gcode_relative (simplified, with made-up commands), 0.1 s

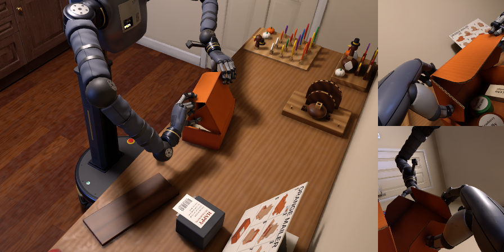R 501 -117 172, 38 92 -11, -54 32 78, 75, tips 16 2 124, 23 93 125, 6 92 125, -10 40 66, -21 39 60. L 502 93 168, 43 -44 -79, -69 40 -60, 54, tips 15 -12 125, 21 -81 125, 4 -81 125, -12 -82 122, -28 -84 110. Base. Camera 999 -1115 1118, -34 65 -68, 86 51 6

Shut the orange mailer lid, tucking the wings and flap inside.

T1 G91 G1 X-1.2 Y-0.3 Z-7.0 A-0.5 B-1.3 C0.7 S73.2
T1 M100 (thumb) -0.5 1.0 1.0
T2 G91 G1 X-2.7 Y0.3 Z-2.5 A0.6 B-1.5 C0.0 S53.8
